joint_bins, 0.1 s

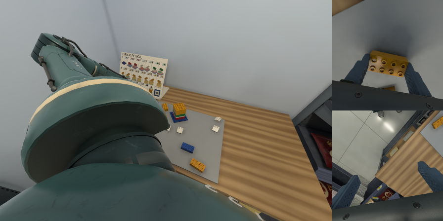R joints 112 35 -80 113 -63 103 -97, 346 -102 388, 0 0 -100, 0 100 0, 110. L joints 55 110 -103 95 100 -44 -109, 165 624 38, 0 1 -100, 100 2 0, 63. Torso joints 500. Base. Head 60 43. Camera 71 72 572, 36 63 -69, 87 -50 0

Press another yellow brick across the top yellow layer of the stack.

128 128 128 128 128 128 128 255 128 126 139 132 124 118 132 123 128 128 128 128 128 128
